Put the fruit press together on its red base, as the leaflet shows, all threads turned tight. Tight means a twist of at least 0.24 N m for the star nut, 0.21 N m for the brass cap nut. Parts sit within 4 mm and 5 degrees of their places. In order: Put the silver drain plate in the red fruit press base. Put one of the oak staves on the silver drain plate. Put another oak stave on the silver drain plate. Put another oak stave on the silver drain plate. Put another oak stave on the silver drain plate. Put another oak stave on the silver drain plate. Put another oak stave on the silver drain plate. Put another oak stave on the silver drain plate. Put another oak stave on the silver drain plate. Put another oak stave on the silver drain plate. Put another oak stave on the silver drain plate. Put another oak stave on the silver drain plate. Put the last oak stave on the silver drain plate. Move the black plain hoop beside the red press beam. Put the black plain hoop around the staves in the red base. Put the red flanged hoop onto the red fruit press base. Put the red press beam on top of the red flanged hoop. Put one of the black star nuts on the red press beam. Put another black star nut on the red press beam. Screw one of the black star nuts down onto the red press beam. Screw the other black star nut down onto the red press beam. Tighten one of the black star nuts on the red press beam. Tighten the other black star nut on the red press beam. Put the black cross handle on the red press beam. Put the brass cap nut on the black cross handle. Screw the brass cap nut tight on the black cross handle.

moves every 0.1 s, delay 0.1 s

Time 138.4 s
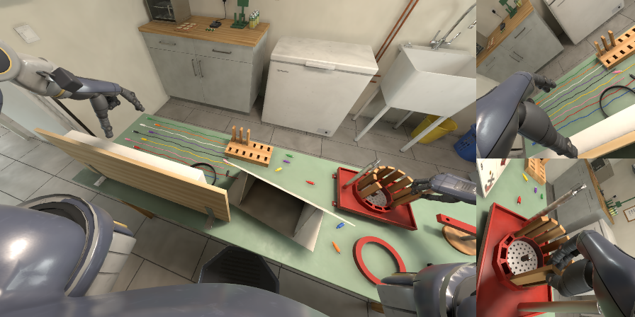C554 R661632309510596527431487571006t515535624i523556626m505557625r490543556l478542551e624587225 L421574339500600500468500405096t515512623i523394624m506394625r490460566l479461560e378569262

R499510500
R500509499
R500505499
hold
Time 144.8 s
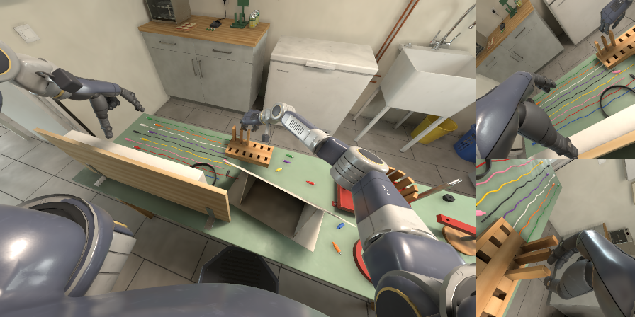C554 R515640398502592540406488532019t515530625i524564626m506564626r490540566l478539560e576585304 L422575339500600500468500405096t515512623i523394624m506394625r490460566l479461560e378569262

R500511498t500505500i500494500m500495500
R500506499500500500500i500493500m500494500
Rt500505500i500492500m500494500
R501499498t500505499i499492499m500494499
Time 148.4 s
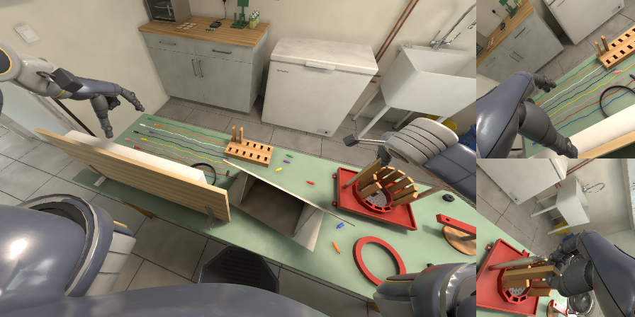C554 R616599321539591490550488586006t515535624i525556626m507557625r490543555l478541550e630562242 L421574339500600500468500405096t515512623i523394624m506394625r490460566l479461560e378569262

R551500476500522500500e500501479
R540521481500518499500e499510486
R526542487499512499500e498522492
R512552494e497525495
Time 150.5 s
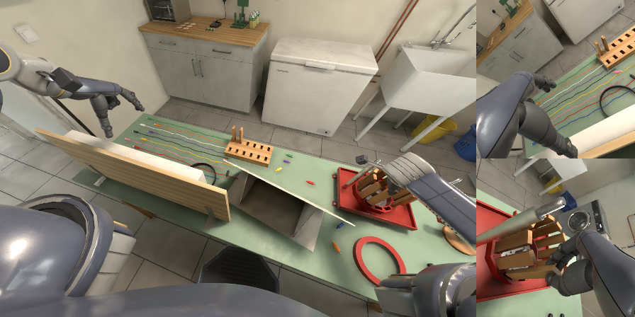C554 R637630311529593476575493565006t515535624i525556626m505557625r490543555l478541550e628576231 L421574339500600500468500405096t515512623i523394624m506394625r490460566l479461560e378569262

R500505499t503525489m500490495
Ri496485493
hold
R500500499
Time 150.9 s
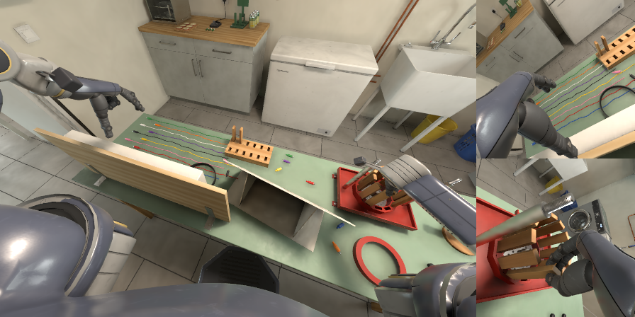C554 R637631311529593476576493565006t515535624i524556626m505557625r490543555l478541550e628577231 L421574339500600500468500405096t515512623i523394624m506394625r490460566l479461560e378569262

hold
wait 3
R499500500
hold
hold
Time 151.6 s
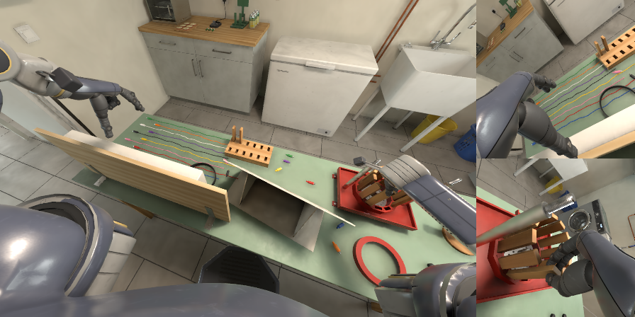C554 R637632312529593477575493565006t515535624i523556626m505557625r490543555l478541550e628578231 L421574339500600500468500405096t515512623i523394624m506394625r490460566l479461560e378569262

hold
R500504499
R500509499
R500511499
R500509499
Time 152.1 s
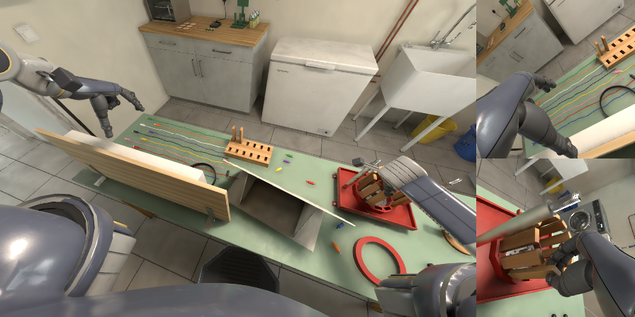C554 R637634312529593476575493565006t515535624i523556626m505557625r490543555l478541550e627579231 L421574339500600500468500405096t515512623i523394624m506394625r490460566l479461560e378569262

R500505499
hold
hold
hold
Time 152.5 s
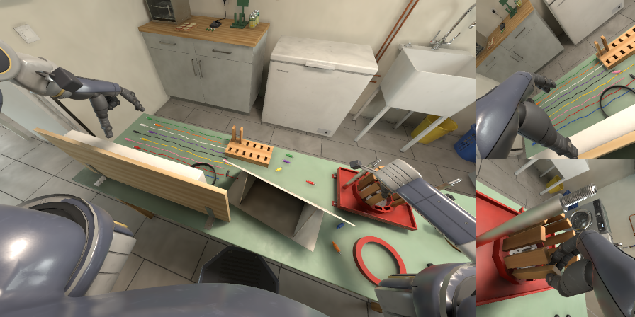C554 R637636311529593476575493565006t515535624i523556626m505557625r490543555l478541550e627580231 L421574339500600500468500405096t515512623i523394624m506394625r490460566l479461560e378569262

R500500499t501513496i499493498m500495498
Rt499500500i500499500m500499500
Rt500499500i500501500m500501500
Rt500498500i500503500m500503500
Rt500497500i500504500m500504500
Rt500495500i500507500m500506500r500499502l500499501
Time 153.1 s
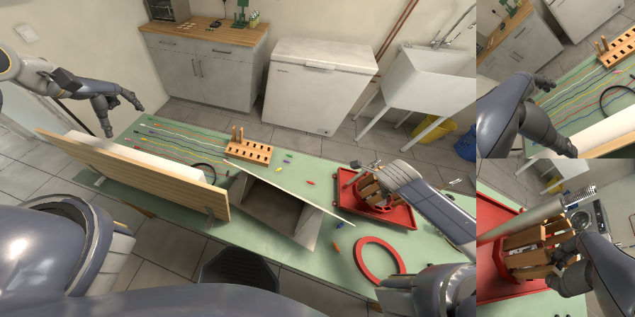C554 R637637311529593476575493565012t515533624i524559626m505560625r490543555l478541550e627580231 L421574339500600500468500405096t515512623i523394624m506394625r490460566l479461560e378569262

Rt501497500i500505499m500503500r500496503l500499503
Rm501502500r500499505l501498506
Rr500499504l500500504
Rr500500506l500500502
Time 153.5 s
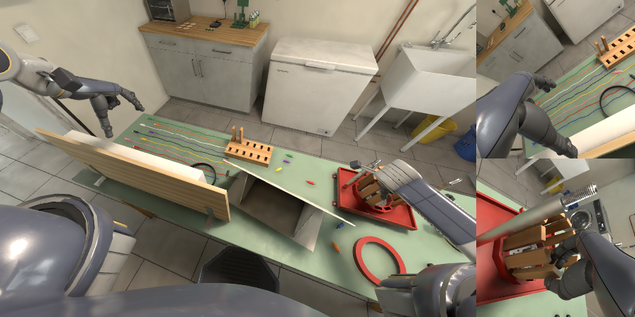C554 R637637311529593476575493565020t515529624i524564625m506564625r490541560l478540555e627580231 L421574339500600500468500405096t515512623i523394624m506394625r490460566l479461560e378569262

Rr500499505l500500502
hold
R500490499t500501500i500499500r500500502l501499503e503492499
R500475499e504486501
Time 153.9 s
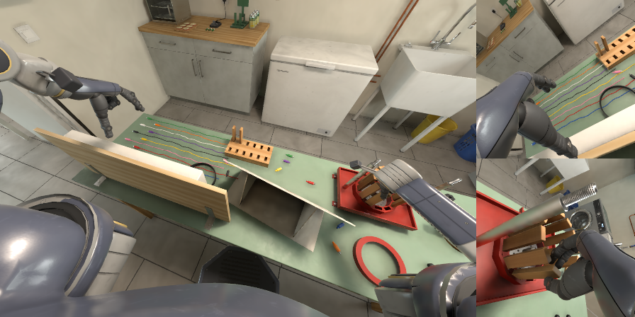C554 R637636311529593476575493565020t515529624i524564625m506564625r490540565l478540557e627580231 L421574339500600500468500405096t515512623i523394624m506394625r490460566l479461560e378569262

R497460499500499500500e505481500
R493448501500497500500l500500501e506475502
R481449504500493500500e505475507
R463461510500487499500e504483513
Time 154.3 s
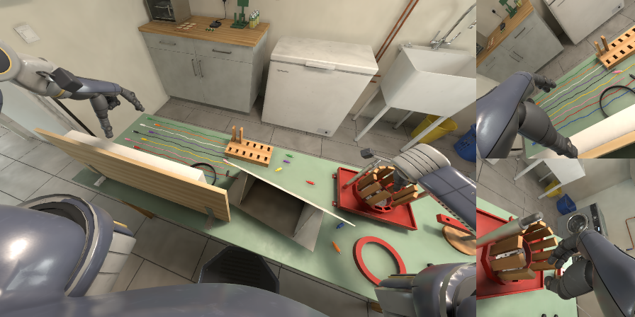C554 R635618312530593478573492568019t515530624i524564625m506564625r490540566l479539559e629572231 L421574339500600500468500405096t515512623i523394624m506394625r490460566l479461560e378569262

R449477514500482499500e502490521
R443491516499479498500e501495527
R441498516499478498500e500498530
R441500516500478498500e497499535
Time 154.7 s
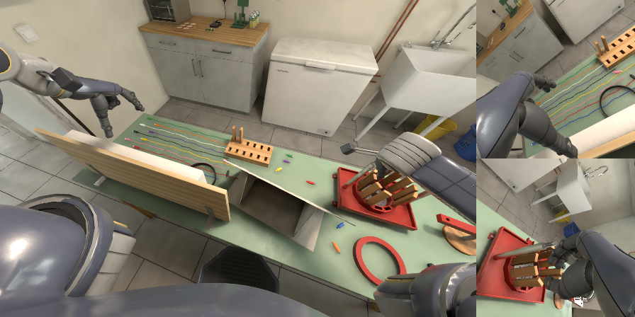C554 R613609319538592487551491586019t515530624i524564625m506564625r490540566l478539560e630567240 L422574339500600500468500405096t515512623i523394624m506394625r490460566l479461560e378569262

R441500516500478499500e495501537
R441500516500478499500e492501540
R441501517500478499500e488500543
R443503520500478499500e485500543
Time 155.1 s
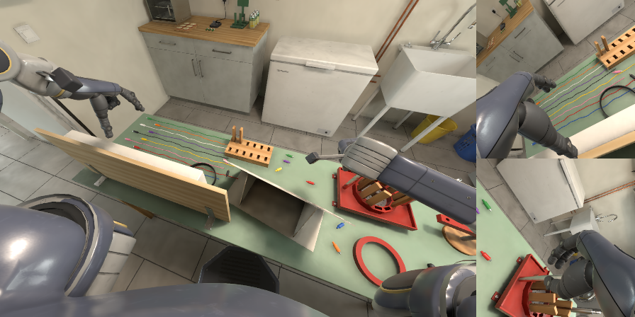C554 R587609327542591500520490598019t515530624i524564625m506564625r490540566l478539560e628566256 L421574339500600500468500405096t515512623i523394624m506394625r490460566l479461560e378569262

R445504523501477499500e482500540
R446506526501477499500e482501537
R449508529501477499500e480502534
R452510532501477499500e481504529
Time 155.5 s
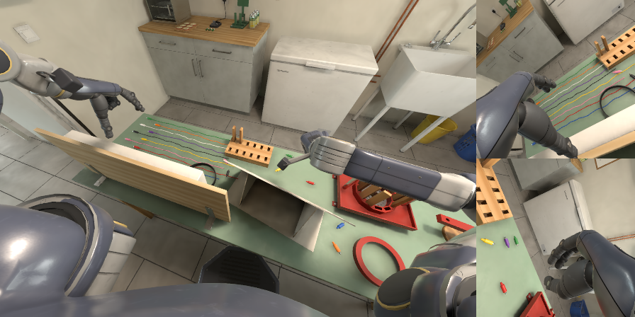C554 R562612338542590515485490598019t515530624i524564625m506564625r490540566l478539560e620566274 L422575339500600500468500405096t515512623i523394624m506394625r490460566l479461560e378569262

R454512535502477499500e480505526
R457514538502478499500e480505524
R461516540502478500500e480504521
R464517542502478500500
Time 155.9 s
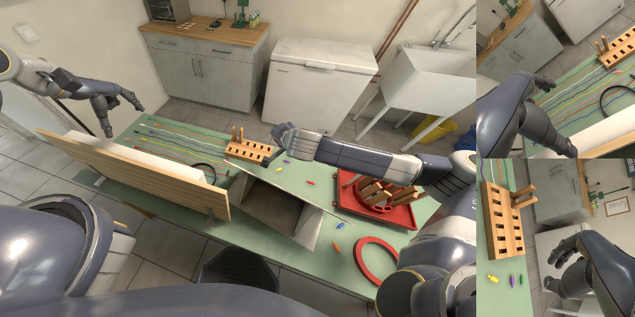C554 R542617355536588530453490588019t515530624i524564625m506564625r490540566l478539560e611568287 L422574339500600500468500405096t515512623i523394624m506394625r490460566l479461560e378568262

R466517544502479500500
R467518545502479500500
R467519545503478500500e471498522
R468519544503478500500
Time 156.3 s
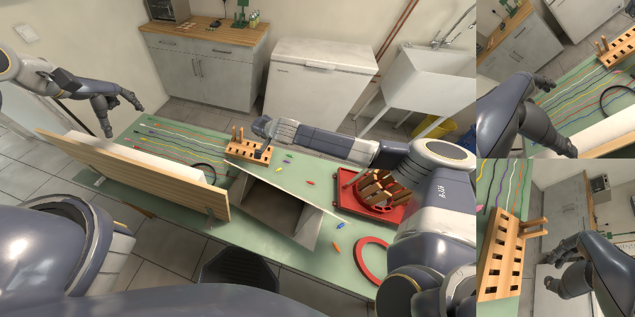C554 R525626375526587541427489568019t515530624i524564625m506564625r490540566l478539560e600569296 L422574339500600500468500405096t515512623i523394624m506394625r490460566l479461560e378569262

R472515540502481500500
R479511532502485501500
R484508527502488501500
R486507525502490501500
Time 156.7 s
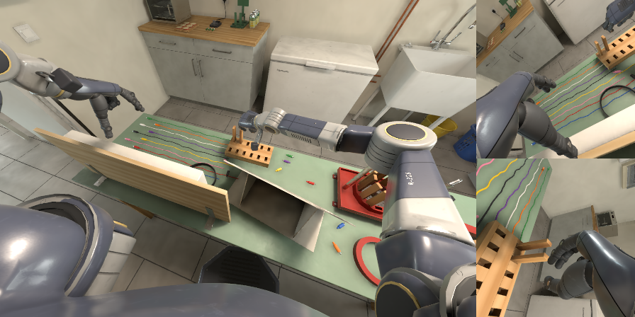C554 R513633391514586548412489546019t515530624i524564625m506564625r490540566l478539560e586566305 L422575339500600500468500405096t515512623i523394624m506394625r490460566l479461560e378569261

R485510523502490500500
R486515520502491500500
R492514512501494500500
R498506503501497500500
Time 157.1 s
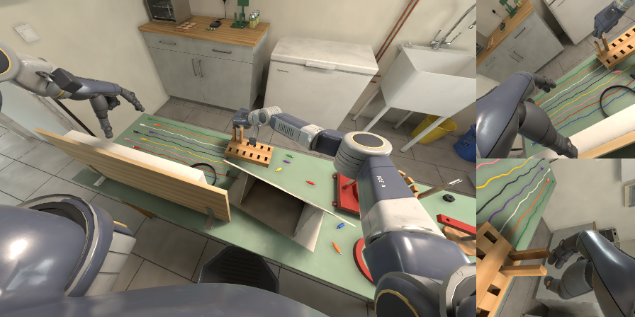C554 R506638401507586551407488534019t515530624i524564625m506564625r490540566l478539560e574575308 L422575339500600500468500405096t515512623i523394624m506394625r490460566l479461560e378569261

R501499499
hold
hold
hold
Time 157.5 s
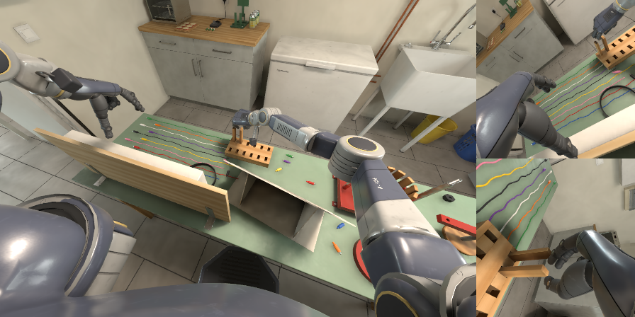C554 R505639401507585552406488532019t515530624i524564625m506564625r490540566l478539560e572578307 L422574338500600500468500405096t515512623i523394624m506394625r490460566l479461560e378569262

hold
R501499498
hold
hold
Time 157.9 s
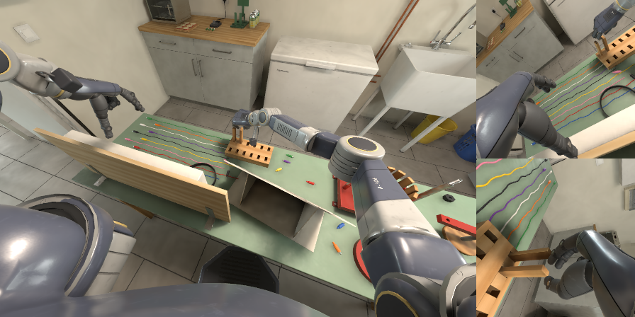C554 R506639401507585552406488532019t515530624i524564625m506564625r490540566l478539560e572578307 L422575339500600500468500405096t515512623i523394624m506394625r490460566l479461560e378569261

hold
R501505498499499500500
R501511498498498500500
R500513498
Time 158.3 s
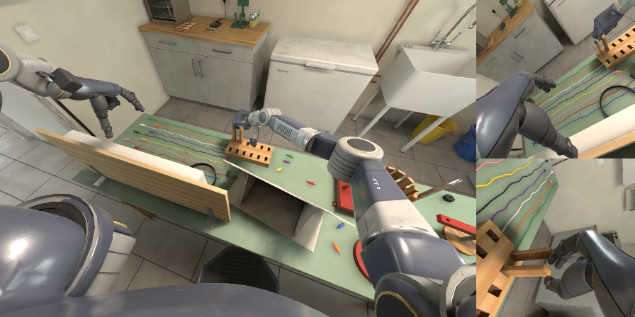C554 R506641401506586551406488531019t515530624i524564625m506564625r490540566l478539560e571579307 L422574339500600500468500405096t515512623i523394624m506394625r490460566l479461560e378569262

R501510499
R501506498e495509498
Re496512497
Re496514496
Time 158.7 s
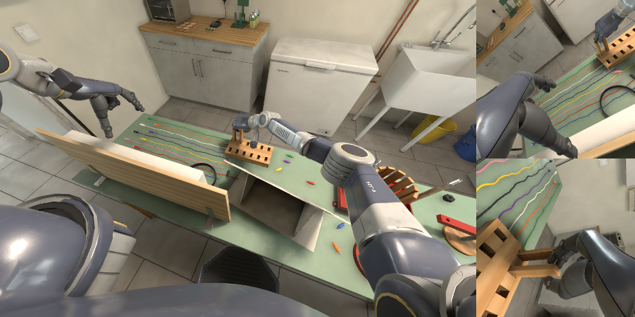C554 R506645401506586551405488530019t515530624i524564625m506564625r490540566l478539560e569583306 L422575339500600500468500405096t515512623i523394624m506394625r490460566l479461560e378569261

Re495515495
Re493514495
Re493513495
Re492513495
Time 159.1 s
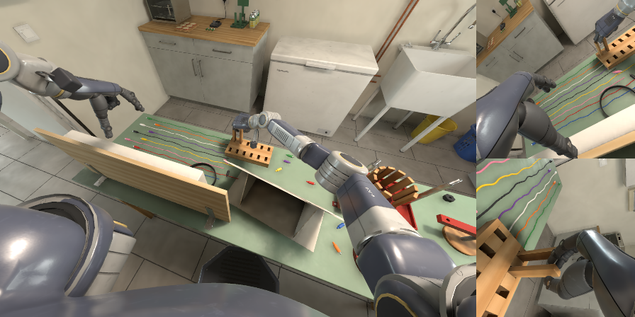C554 R506645401506586550405488530019t515530624i524564625m506564625r490540566l478539560e568589304 L422574339500600500468500405096t515512623i523394624m506394625r490460566l479461560e378569262

Re490513495
Re489512495
Re488512496
Rt500502500i500499500m500498500e488511496
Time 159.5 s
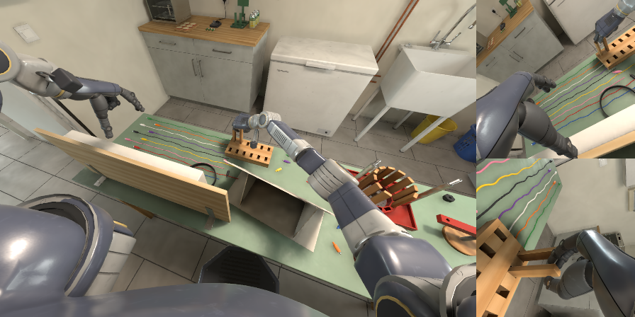C554 R506645401506586550405488531019t515530624i524564625m506564625r490540566l478539560e564595301 L422575339500600500468500405096t515512623i523394624m506394625r490460566l479461560e378569262

Rt500505500i500496500m500495500
hold
Rt500505500i500496500m500495500
Rt499505500i500496500m500495500
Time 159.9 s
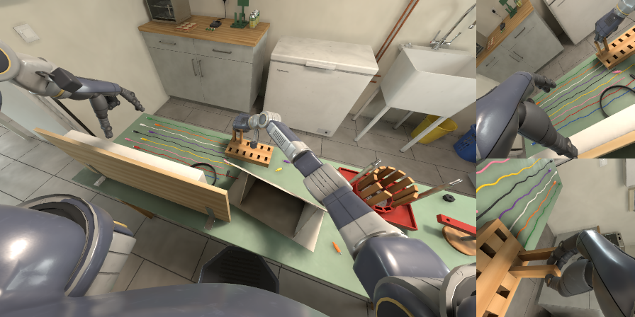C554 R506644401506586550405488530011t516534625i524560625m506560625r490540566l478539560e562598300 L422574339500600500468500405096t515512623i523394624m506394625r490460566l479461560e378569262

Rt499500500i500495500m500499500
Rt500508497i499498499m500497498
Rt502518493i498495497m499492496r500500497l501501498
Rt503527489i498491496m499488494
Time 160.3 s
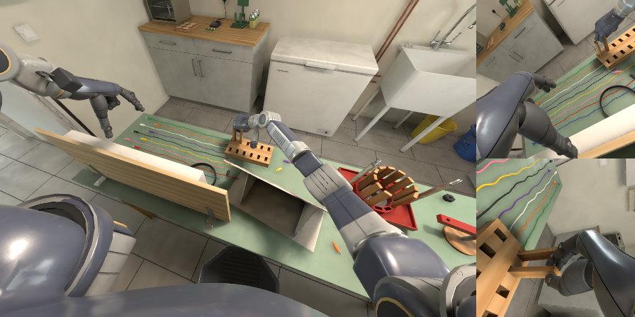C554 R506644401506586550405488531008t515535625i524558625m507559625r490540566l478539559e562598300 L422574339500600500468500405096t515512623i523394624m506394625r490460566l479461560e378569262

Ri498489496r500500497l501500497
Ri498488496m499487494r500500497l500500498
R501488498t503523490r500500497l500500498
R501473498r500500497l500500498
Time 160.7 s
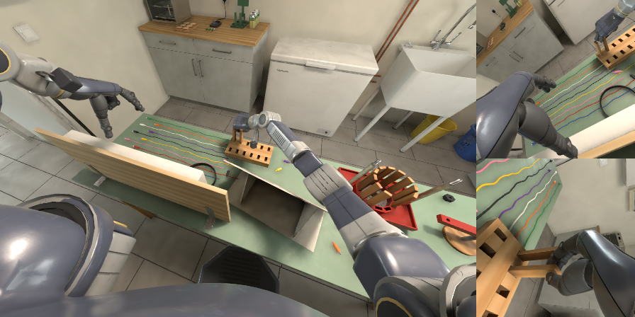C554 R506644401506586550405489531006t515537624i523558625m506558625r490540562l479540556e562598300 L422574339500600500468500405096t515512623i523394624m506394625r490460566l479461560e378569262

R507459493500501500500m499488494r500500497l501501498
R515452486500503500500
R526459476500506500500r500501497l500501498
R536472467500508500500
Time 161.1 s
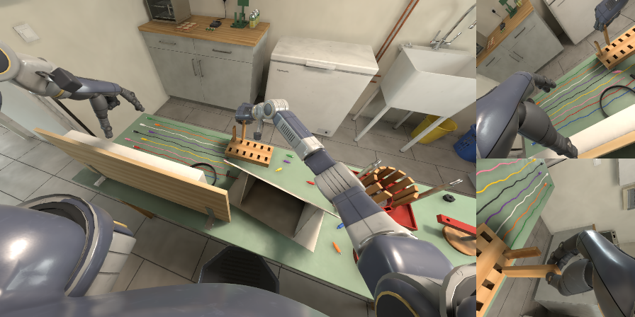C554 R510626397507586551406488533006t516537624i523559625m506558625r490540559l479541554e569597300 L422574338500600500468500405096t515512623i523394624m506394625r490460566l479461560e378569261

R542483462500510500500
R544488460500510500500t502523490r500501499l500501498
R544490460499510500500
R543491460499510500500
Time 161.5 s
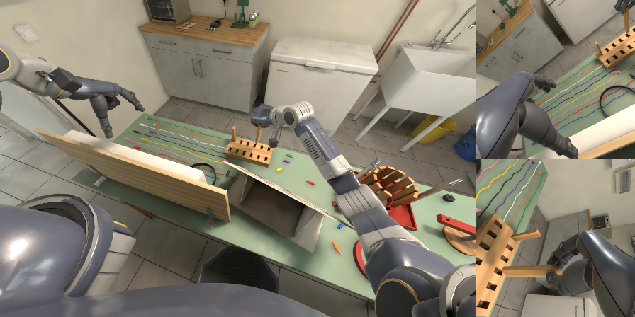C554 R528619381514585550412488546006t515537624i523559625m506558625r490541557l478542551e583605288 L422574339500600500468500405096t515512623i523394624m506394625r490460566l479461560e378569262

R544491460499511500500r499501499
R544491460499511499500
R544490460499510499500
R545491461499510500500
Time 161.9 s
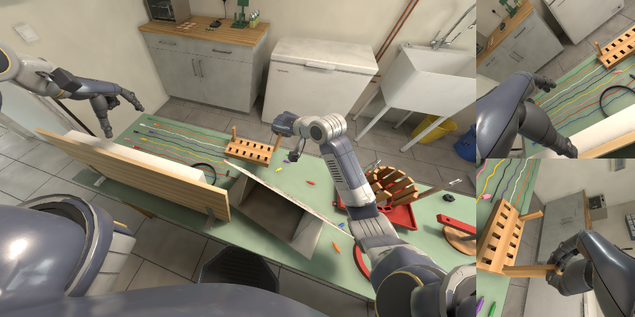C554 R547615364522585547421488560006t515537624i523559625m506558625r490542556l478542551e590614273 L421574339500600500468500405096t515512623i523394624m506394625r490460566l479461560e378569262

R546491463500510500500
R547490464500511500500
R548490465499511500500
R549491466499510499500
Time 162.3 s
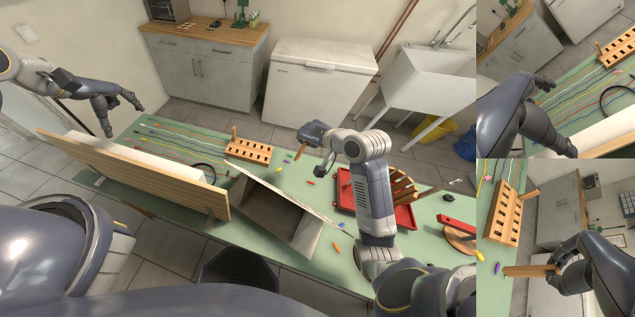C554 R567610349529585543431487571006t515537624i523559625m506558625r490542556l478542551e591620259 L421574339500600500468500405096t515512623i523394624m506394625r490460566l479461560e378569262

R550491468499510499500e505503477
R550491469499510500500e506501479
R552490470499511500500e506500482
R552490472500511500500e506498485
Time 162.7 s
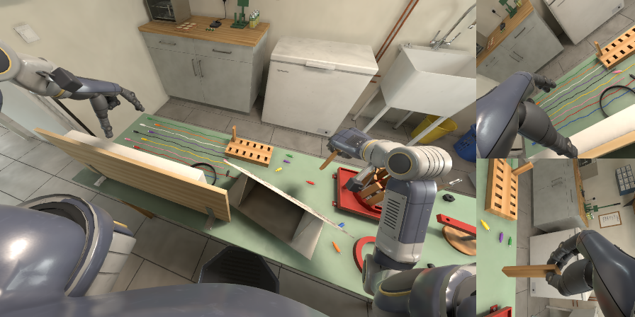C554 R589606335535585538443488581006t515537624i523559625m506558625r490542556l478542551e593622248 L422574339500600500468500405096t515512623i523394624m506394625r490460566l479461560e378569262

R552490474500510500500
R553490474500510500500
R553490474500510499500
R553490474499510499500
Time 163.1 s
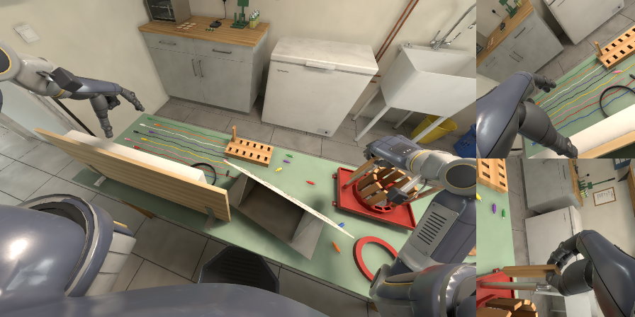C554 R612602324541585532456487589006t515537624i523559625m506558625r490542556l478542551e595621242 L421574339500600500468500405096t515512623i523394624m506394625r490460566l479461560e378569262

R553490475500511500500
R552490475500511500500e514489489
R552494475500510500500e513490488
R552500475500510499500t501523491i498487495r500501500
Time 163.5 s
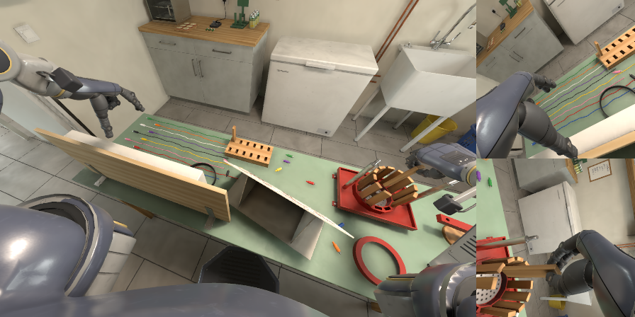C554 R636598313546585525471488595006t515537624i523559625m506558625r490542556l478542551e601618237 L421574339500600500468500405096t515512623i523394624m506394625r490460566l479461560e378569262

R541517479500508499500
R528537486500506500500
R514552493
R504556497500501499500
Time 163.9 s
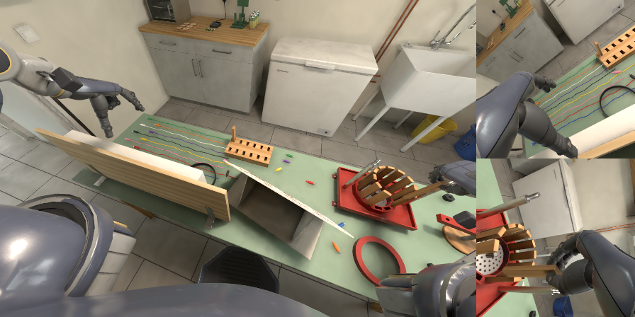C554 R652609305548586520481488597006t515537624i523558625m506558625r490543556l478542551e598619233 L421574339500600500468500405096t515512623i523394624m506394625r490460566l479461560e378569262

R500547499
R499534499
R499520499
R499507499
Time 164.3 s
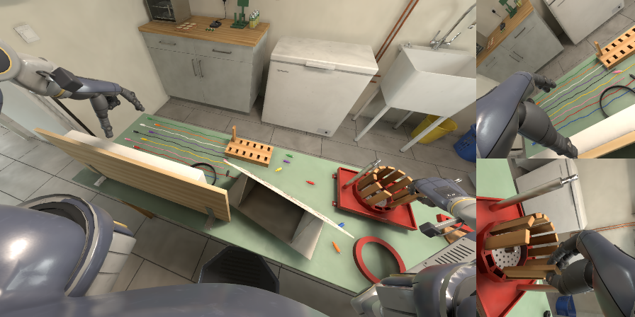C554 R652627305548585520481488597006t515537624i523558625m506558625r490543556l478542551e585627233 L422574339500600500468500405096t515512623i523394624m506394625r490460566l479461560e378569262

hold
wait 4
R500500500
hold
hold
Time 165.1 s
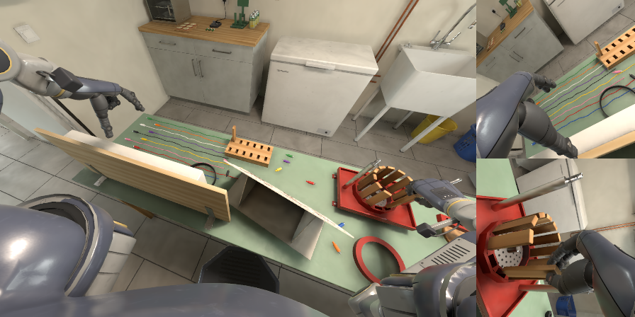C554 R652628305549585520481488597006t515537624i523558625m506558625r490543556l478542551e583627233 L421574339500600500468500405096t515512623i523394624m506394625r490460566l479461560e378569262

R501500499497497502500
R502501499495494503500
R502501499496496502500
hold
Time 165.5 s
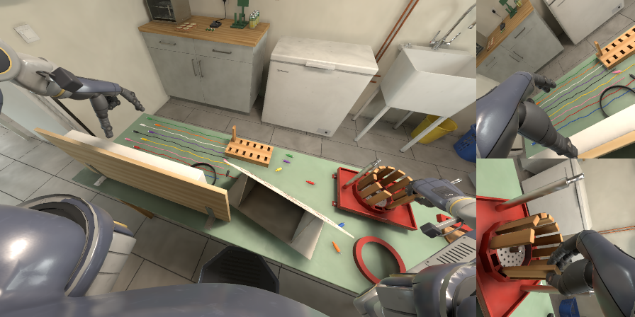C554 R652629305546587519477491597006t515537624i523558625m506558625r490543556l478542551e587626233 L422574339500600500468500405096t515512623i523394624m506394625r490460566l479461560e378569262

R500502500
R499504500
R499506499
R500507499e498501496
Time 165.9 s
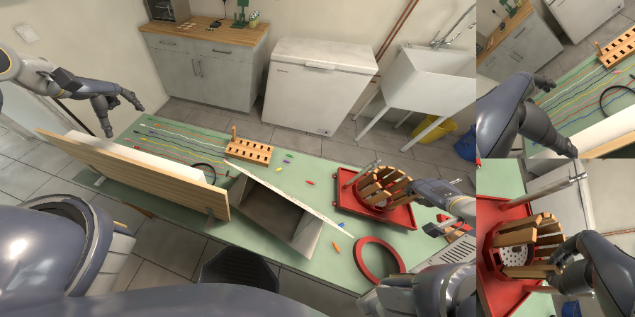C554 R652630305545587518476492597006t515537624i523558625m506558625r490543556l478542551e587626233 L421574339500600500468500405096t515512623i523394624m506394625r490460566l479461560e378569262

Re500500496
hold
hold
hold
R500505499
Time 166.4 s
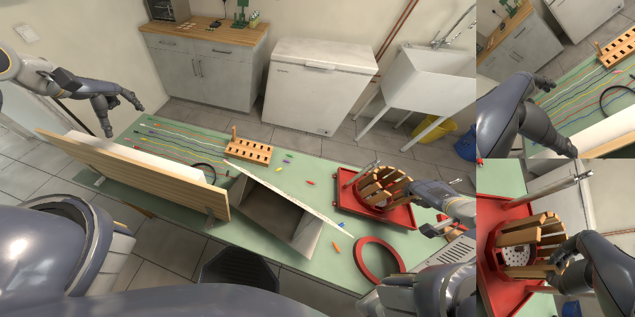C554 R652632305545587518476492597006t515537624i523558625m506558625r490543556l478542551e587626232 L421574339500600500468500405096t515512623i523394624m506394625r490460566l479461560e378568262

R500510498
R500511498
R500509499
R500506500
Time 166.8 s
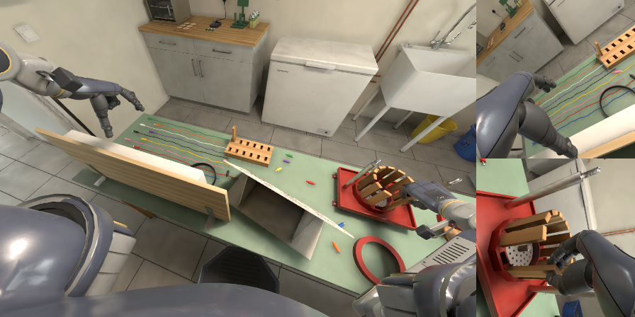C554 R653635305545587518476492597006t515537624i523558625m506558625r490543556l478542551e585627232 L421574339500600500468500405096t515512623i523394624m506394625r490460566l479461560e378569262

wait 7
Rt501512496i499494498m500494498
R500501499t499500500i500499500m500499500
Rt500499500i500502500m500501500
Rt500498500i500503500m500503500
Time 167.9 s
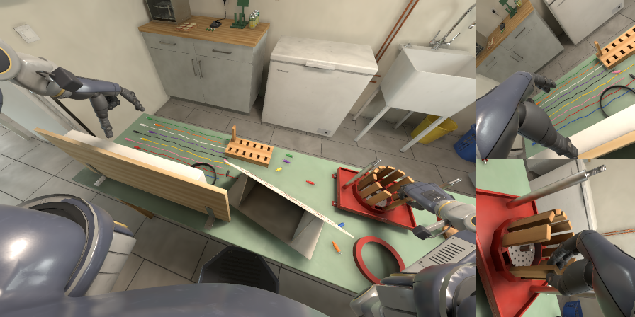C554 R653637305545587518476492597009t514535625i523559625m506558626r490543556l478542551e584627232 L422574339500600500468500405096t515512623i523394624m506394625r490460566l479461560e378569262

Rt500497500i500504500m500504500
R501500499t501495500i500505500m500505500r500499502l500499501
Ri500503500m500503500r500497503l501497503
Rr500499505l500499504
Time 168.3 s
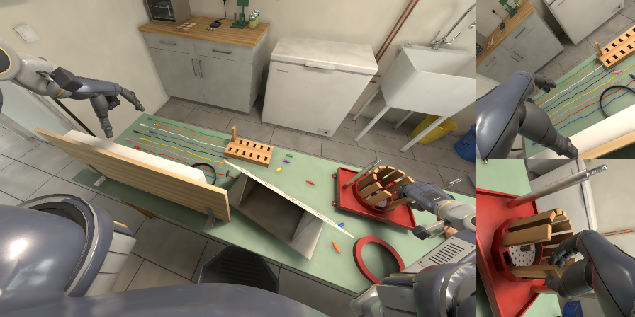C554 R653637305545587518476492597018t515531625i523564625m506564626r490542557l478541551e584627232 L421574339500600500468500405096t515512623i523394624m506394625r490460566l479461560e378569262

Ri501500500r500499503l500499503
Rr500500502l501499505
Rr500500502
Rr500500502l501500504
